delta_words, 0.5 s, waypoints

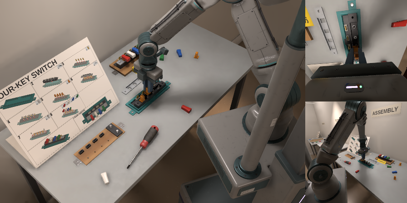R -12 1004 972, 0 100 0, 75 0 -66, 13. Base. Camera 1076, 0 75 67, 100 -1 0

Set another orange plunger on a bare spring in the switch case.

R down 10 tipaway 0 close 5 B500500500
